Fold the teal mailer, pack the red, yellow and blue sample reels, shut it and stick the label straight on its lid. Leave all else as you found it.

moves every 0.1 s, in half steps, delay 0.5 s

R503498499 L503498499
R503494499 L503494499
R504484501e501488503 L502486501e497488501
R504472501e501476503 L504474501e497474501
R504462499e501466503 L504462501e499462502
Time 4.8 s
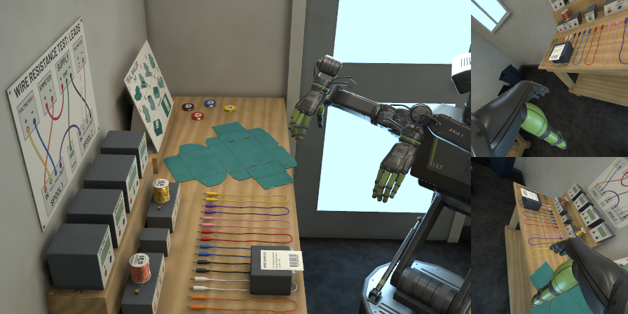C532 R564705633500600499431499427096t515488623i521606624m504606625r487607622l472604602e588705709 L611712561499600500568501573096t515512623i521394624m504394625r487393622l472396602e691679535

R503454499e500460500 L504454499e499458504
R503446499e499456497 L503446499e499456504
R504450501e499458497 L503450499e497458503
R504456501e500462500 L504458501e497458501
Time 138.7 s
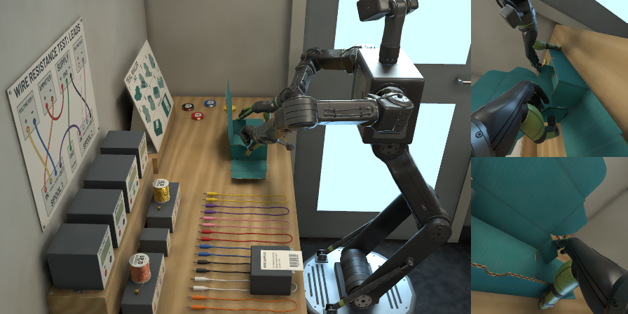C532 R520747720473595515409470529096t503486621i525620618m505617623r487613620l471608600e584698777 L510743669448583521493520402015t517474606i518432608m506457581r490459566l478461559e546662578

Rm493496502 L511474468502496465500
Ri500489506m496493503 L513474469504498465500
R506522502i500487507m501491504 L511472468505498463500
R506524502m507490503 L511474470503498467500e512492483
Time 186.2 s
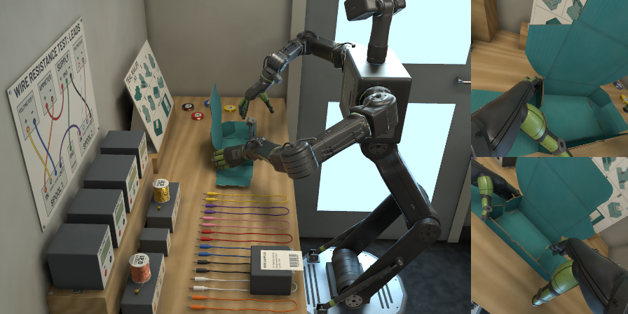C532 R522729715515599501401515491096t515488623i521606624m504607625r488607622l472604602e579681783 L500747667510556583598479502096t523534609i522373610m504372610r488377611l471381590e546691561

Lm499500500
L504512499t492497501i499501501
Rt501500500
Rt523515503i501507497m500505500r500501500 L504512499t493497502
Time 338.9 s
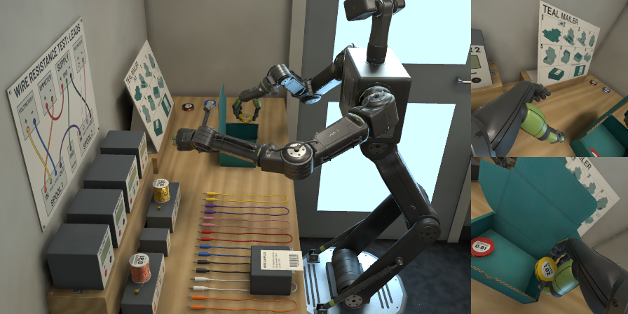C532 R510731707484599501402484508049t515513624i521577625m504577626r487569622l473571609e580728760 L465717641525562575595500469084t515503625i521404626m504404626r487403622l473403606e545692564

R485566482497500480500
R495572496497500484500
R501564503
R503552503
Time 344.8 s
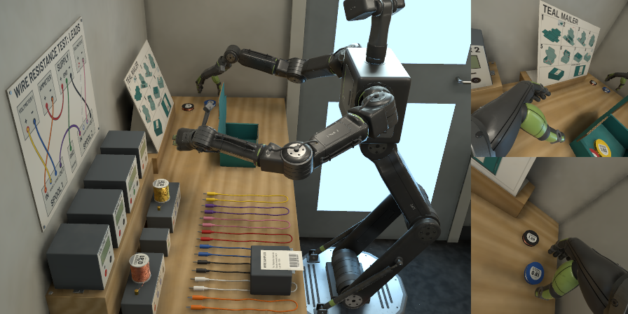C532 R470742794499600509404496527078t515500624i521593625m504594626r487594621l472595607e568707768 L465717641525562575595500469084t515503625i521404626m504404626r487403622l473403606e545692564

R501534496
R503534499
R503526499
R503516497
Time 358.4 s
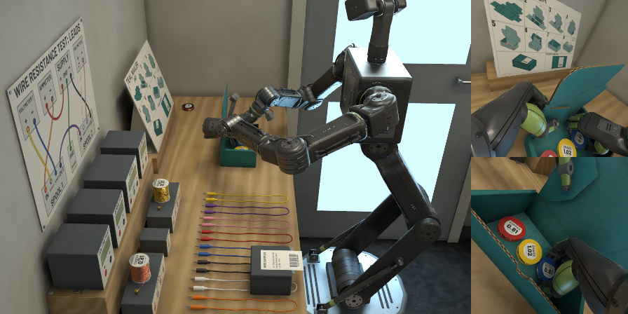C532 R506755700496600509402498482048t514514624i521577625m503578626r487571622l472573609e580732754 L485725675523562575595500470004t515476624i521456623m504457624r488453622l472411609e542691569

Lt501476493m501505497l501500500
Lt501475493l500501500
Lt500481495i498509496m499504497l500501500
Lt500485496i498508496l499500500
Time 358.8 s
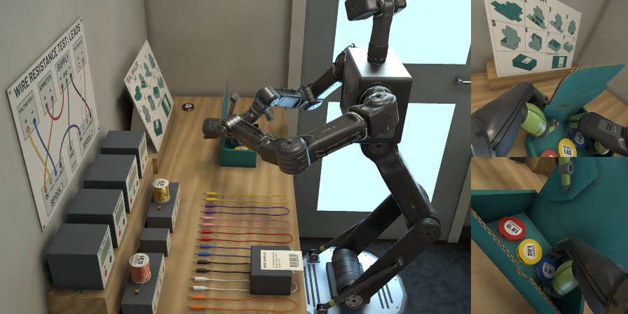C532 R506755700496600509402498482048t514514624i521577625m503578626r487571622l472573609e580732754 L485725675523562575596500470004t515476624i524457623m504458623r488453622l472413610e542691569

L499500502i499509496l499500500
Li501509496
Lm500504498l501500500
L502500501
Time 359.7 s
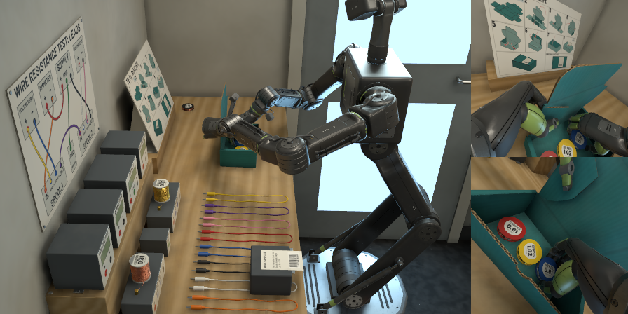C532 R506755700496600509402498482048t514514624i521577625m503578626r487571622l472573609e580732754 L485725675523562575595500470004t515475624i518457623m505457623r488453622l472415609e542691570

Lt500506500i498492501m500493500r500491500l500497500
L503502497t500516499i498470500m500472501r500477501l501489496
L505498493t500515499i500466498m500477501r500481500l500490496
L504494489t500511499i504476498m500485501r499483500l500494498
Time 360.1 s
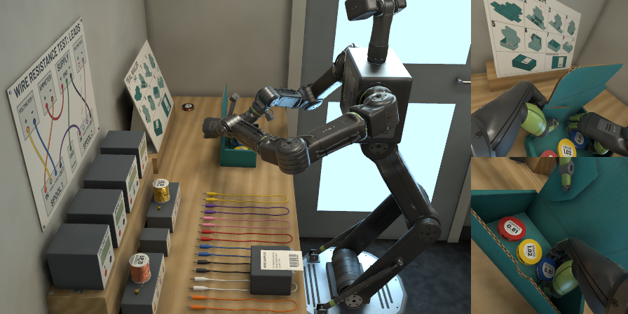C532 R506755700496600509402498482048t514514624i521577625m503578626r487571622l472573609e580732754 L486725675524562575595500470005t515476624i518456623m504457624r488453622l473415609e542692569

L502492484i503492500m500493500r500493499l500502501
L501492473t501501501i501501502r500495499l500506502
L499492466t501498501i501503501l501507503
L497490456t500495501i502502501r500499500l500508502
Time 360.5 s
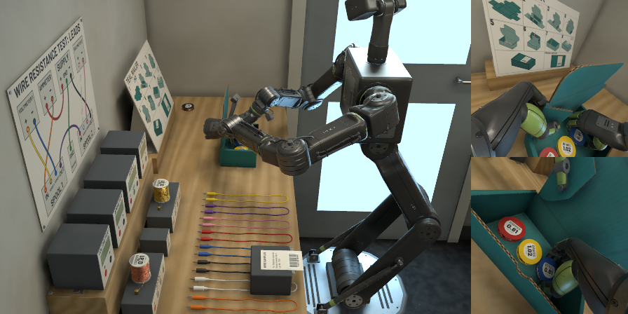C532 R506755700496600509402498482048t514514624i521577625m503578626r487571622l472573609e580732754 L487725674525562575595500469024t515485624i516446626m504445624r488442622l472409609e542692569

L493488449t500494500l500507501
L487488440t500493500l500508500
L487488436t500492500l500508500e520496469
L495488432t500491500l500507500
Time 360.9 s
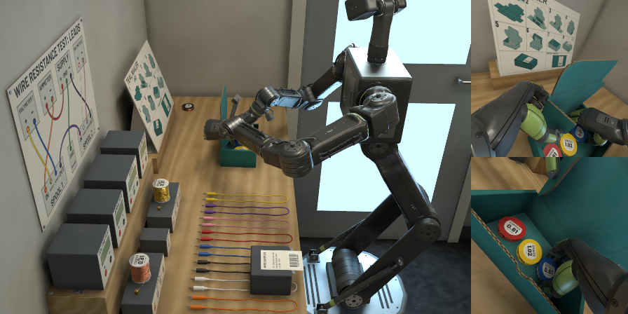C532 R506755700496600509402498482048t514514624i521577625m503578626r487571622l472573609e580732754 L487724670525562575595500469056t515496623i519424625m504427625r488426622l472406607e544692565

L507490439497502503500
L526498463492508512500
L540502483487514519500
L548504490484516522500
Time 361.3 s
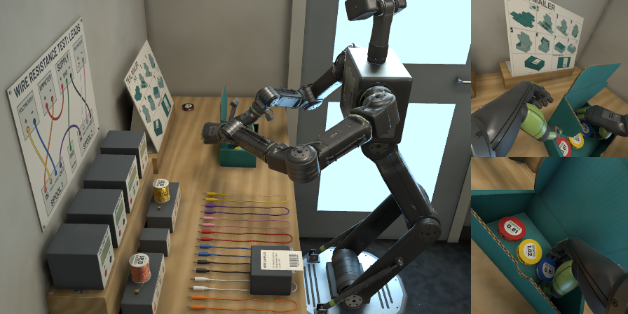C532 R506755700496600509402498482048t514514624i521577625m503578626r487571622l472573609e580732754 L486722659525562575595500469049t515490624i521426626m504426625r488425621l472416609e548692559

L548504492483516524500
L548504492483516524500
L546504489484516522500
L548506490484516522500
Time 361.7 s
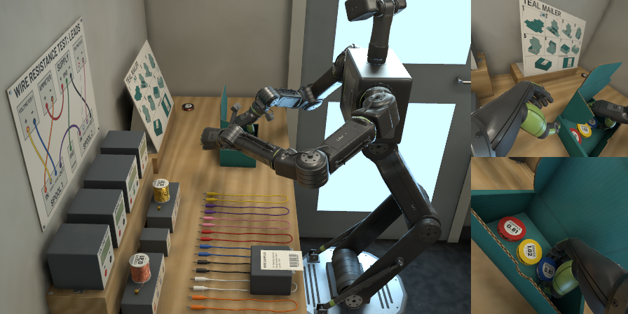C532 R506755700496599509402498482048t514514624i521577625m503578626r487571622l472573609e580732754 L487721646524565572594503466041t515482624i521426626m504426625r488425622l472423609e554691551

L546506495484518522500e520486480
L536504506488524521500e507490492
L527504518491530520500
L525504524493532519500
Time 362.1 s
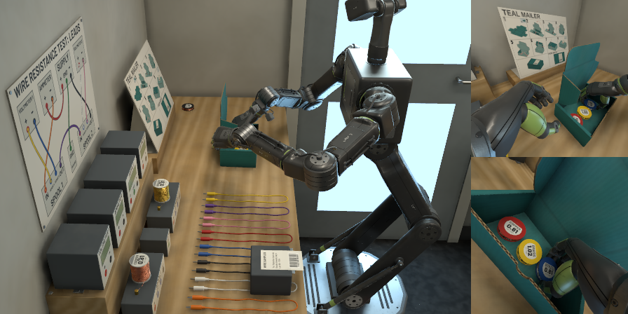C532 R506755700496599509402498482048t514514624i521577625m503578626r487571622l472573609e580732754 L498722643519577561588514455040t515481624i521426626m504426625r488425622l472423609e559689545

L524504521493532519500
L525504520493530519500
L526504522493530519500
L526504522493532519500
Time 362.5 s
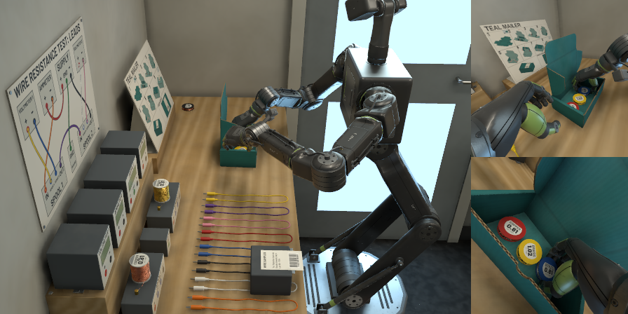C532 R506755700496599509402498482048t514514624i521577625m503578626r487571622l472573609e580732754 L507724642513586549577523441040t515481624i521426626m504426625r488425622l472423609e563687542

L523504519494528517500
L513502511497514509500
hold
hold
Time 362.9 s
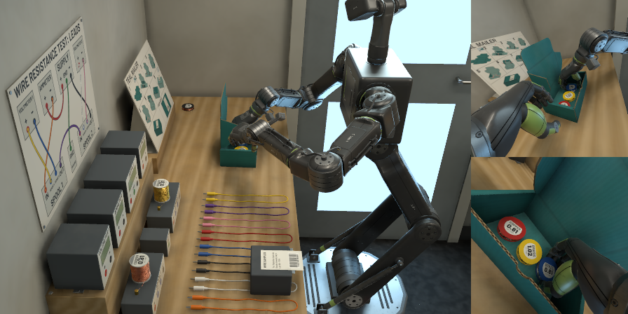C532 R506755700496599509402498482048t514514624i521577625m503578626r487571622l472573609e580732754 L512725646510590542557529423040t515481624i521426626m504426625r488425622l472423609e561689543

hold
hold
hold
L497500501
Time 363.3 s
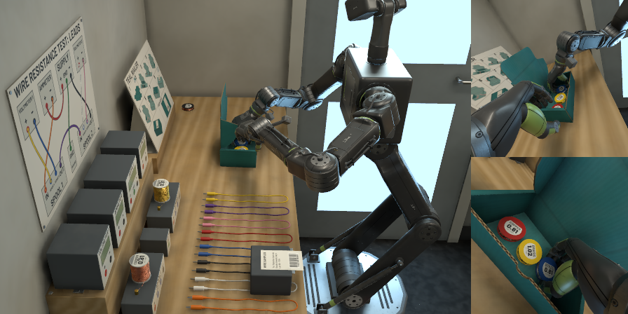C532 R506755700496599509402498482048t514514624i521577625m503578626r487571622l472573609e580732754 L517726649506593536538531413040t515481624i521426626m504426625r488425622l472423609e559690545

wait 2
L498504512498514506500
L496508522496526511500
L498510525495528513500
L498512525495528513500
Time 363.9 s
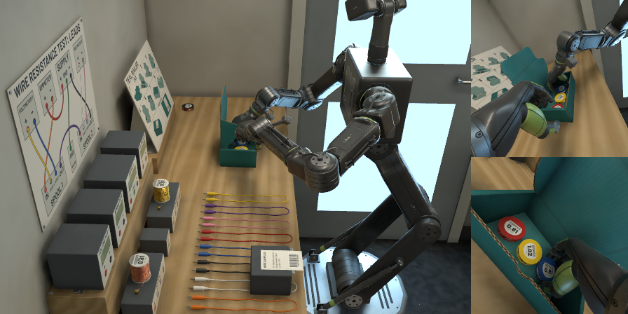C532 R506755700496599509402498482048t514514624i521577625m503578626r487571622l472573609e580732754 L517726649507593536539531413040t515481624i521426626m504426625r488425622l472423609e559690545

L498512525495528513500e475504529
L496512524495528513500
L496510522495528513500
L496514522494526511500
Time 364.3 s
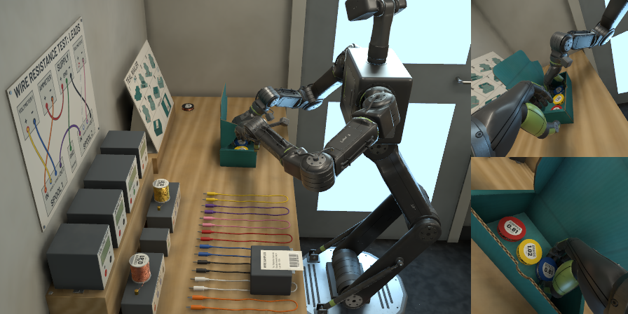C532 R506755700496599509402498482048t514514624i521577625m503578626r487571622l472573609e580732754 L516728652506594534526531409040t515481624i521426626m504426625r488425622l472423609e557692548

L494538521480516508500
L492562523469506504500
L492572516467500503500
L495568509473500503500
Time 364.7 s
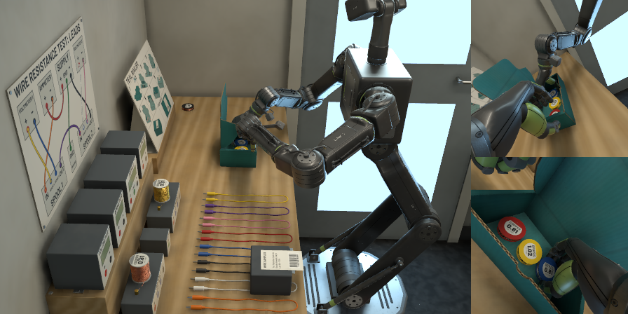C532 R506755700496599509402498482048t514514624i521577625m503578626r487571622l472573609e580732754 L515731656503596529503529404040t515481624i521426626m504426625r488425622l472423609e552693555

L499540502484500503500
hold
L500498500
hold
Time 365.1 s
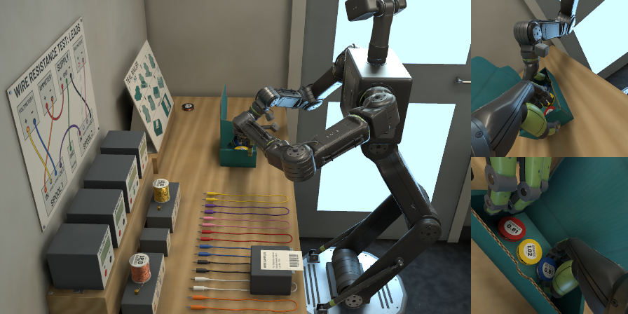C532 R506755700496599509402498482048t514514624i521577625m503578626r487571622l472573609e580732754 L514741661501599513492513401040t515481624i521426626m504426625r488425622l472423609e545694564

L500500500t500496500i500506499m500505500r500505500l500505500
L501506503496500499500
L501512503494500500500i500506500r500505500l500505500e492490512
L499508502496500501500t500496500i500504500m500505500r500505500l500505500e495494507
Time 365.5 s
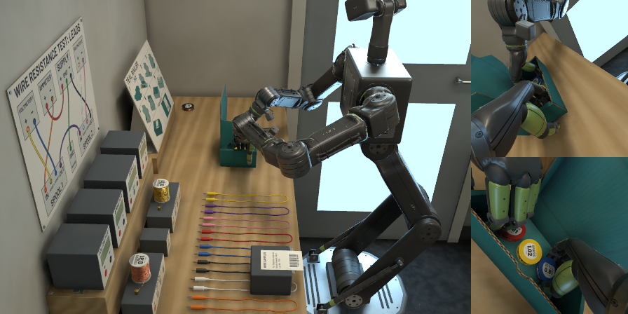C532 R506755700496600509402498482048t514514624i521577625m503578626r487571622l472573609e580732753 L514748661500600503492503400040t515481624i521426626m504426625r488425622l472423609e543695569

Li500504500r500505500l500505500e499498502
Lt500496500i500505500m500505500r500505500l500505500
Lt499496500m500505500r500505500l500505500
Lt499496500i500504500m500505500r500505500l500505500
Lt500496500i500505500m500505500r500505500l500505500
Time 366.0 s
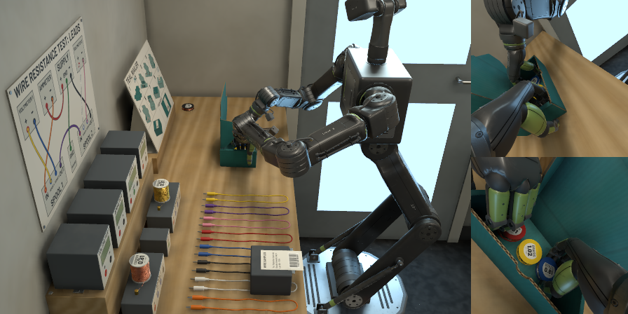C532 R506755700496600509402498482048t514514624i521577625m503578626r487571622l472573609e580732754 L514750661500600501492501400032t515478624i521432625m504431625r488430622l472428609e542694570

Lt500496500i500505500m500505500r500505500l500505500
Lt500496500i500505500m500505500r500505500l500505500
Lt500496500i500505500m500505500r500505500l500505500
Lt500496500i500505500m500501500r500505500l500506500
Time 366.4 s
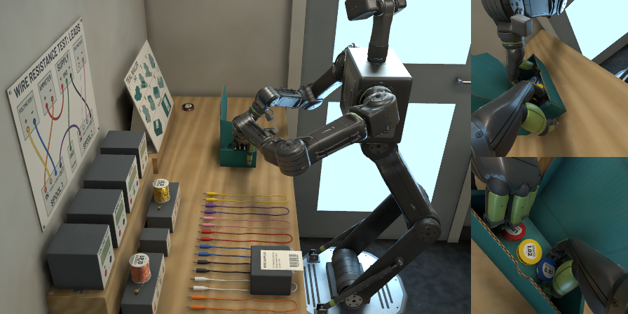C532 R506755700496600509402498482048t514514624i521577625m503578626r487571622l472573609e580732754 L514750661500600500492500400022t515474624i521437625m504436625r488436622l472434609e542694570

Lt500495500i500500499m500499500r500500499l500505500
Lt500494498i499504498m500503499r500502499l500505500
Lt502483494i499510496m500506498r500503499l501502499
L501504498t503473488i499516494m501509496r501504499l502503499
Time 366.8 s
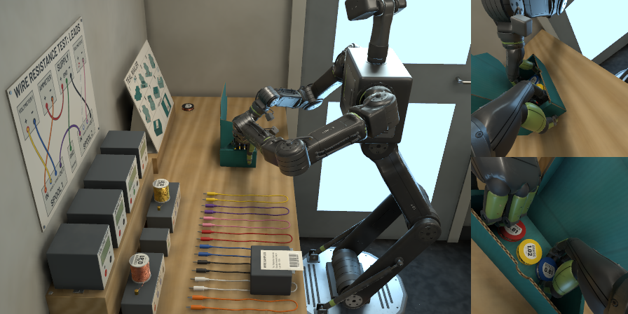C532 R506755700496600509402498482048t514514624i521577625m503578626r487571622l472573609e580732754 L514750661500600500492500400011t515469624i521442625m504442625r488443622l472441609e542694570

L499510497t504471487i499516493m501508496r501505498l502503499
L501514498t503471487i499516493m501508496
L501516498i498516493l501503499
R504524501 L501518498
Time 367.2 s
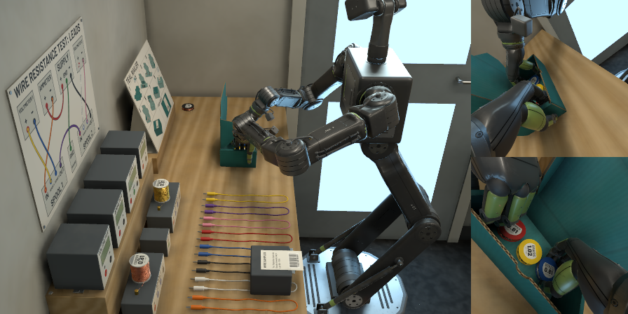C532 R506755700496600509402498482048t514514624i521577625m503578626r487571622l472573609e580732753 L514750661500600500492500400008t515466625i521444625m504443626r487444622l472445610e542694570

hold
hold
Rt503531493i500484497m501489497
R504520501t501515498i500492499m501495499 L499518497
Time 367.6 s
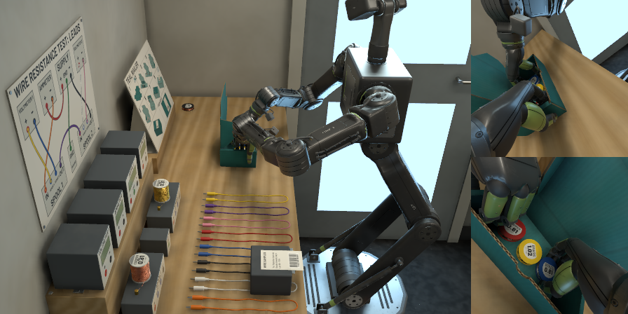C532 R506755700496600509402498482048t514514624i521577625m503578626r487571622l472573609e580732753 L513750661499600500492500400004t516465624i521446625m504446625r488445621l472446610e542694570

R504516501t500499500i500501500m500501500 L499520497
R504512501t500498500i500502500m500502500r500503500l500503500
R504506501t500496500i500504500m500504500r500505500l500505500
R502502501t501494500i500507501m500506500r500512500l501510500
R500498500t501496500i500508501m500504500
R500496500t501500500i500508501m500501500
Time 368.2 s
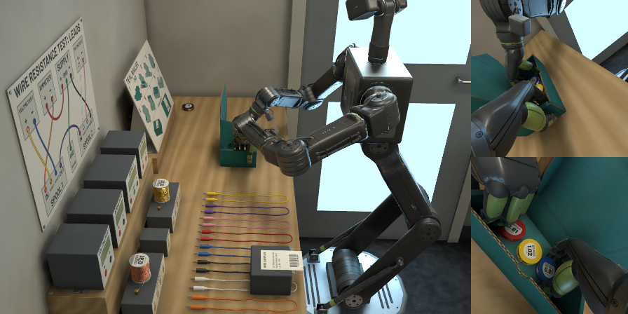C532 R506755700496599509402498482049t514514624i521577625m503578626r487571622l472573609e580732753 L514750661499600501491500400004t515465624i518446625m505446625r488446621l472447609e542694571

R499490502i500506500m501499500l500504500
R501466504498500499500i500499500
R504438508494500500500i500496500
R508414507485502505500
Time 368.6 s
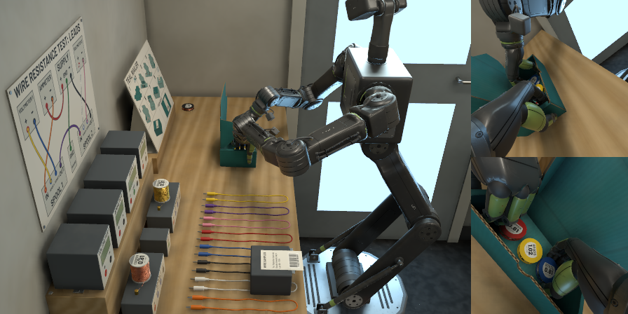C532 R506755700497599510402499481059t514508624i521581625m503584626r487580622l473581609e580732753 L514750661499600501491500400004t515465624i518446625m505446625r488446621l472447609e542694571

R512406513480504510500
R515432531477502505500
R514466545475500498500
R513480553472498494500
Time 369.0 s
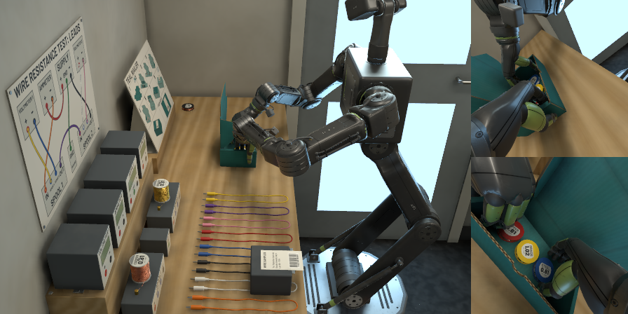C532 R506750700498600509402499481061t515509624i521587626m504583626r487583622l473586609e579731754 L514750661499600501491500400004t515465624i518446625m505446625r488446621l472447609e542694571

R514482556472498494500
R509482558470498494500
R502484560469498491500
R500486559470500489500
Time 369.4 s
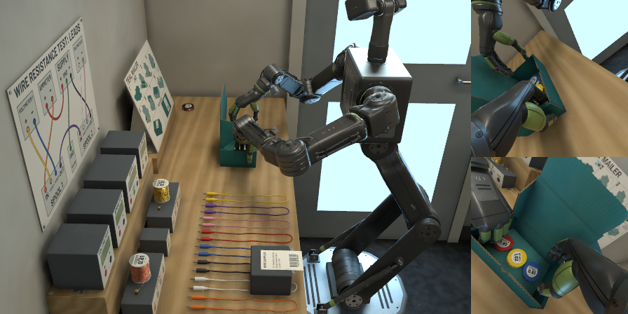C532 R509734705494600494402493484059t515509624i521584626m504583626r487583622l473586609e579727759 L514750661499600501491500400004t515465624i518446625m505446625r488446621l472447609e542694571

R498486559470500489500
R489486554469498491500
R481488553469498493500
R478490549469500493500
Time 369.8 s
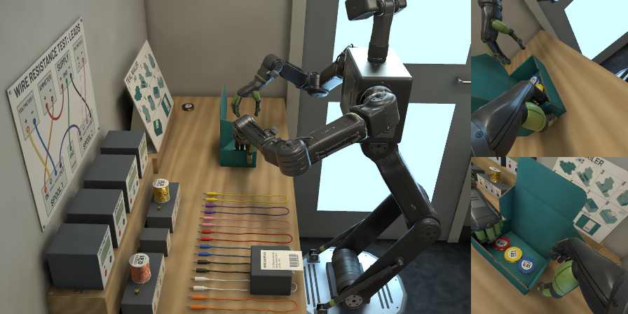C532 R512730716499596472402494483059t515509624i521584626m504583626r487583622l473586609e590724768 L514750661499600500491500400004t515465624i518447625m505446624r488446621l472447609e542694570

R479490546471500492500
R488492528482500496500 L499518496
hold
hold
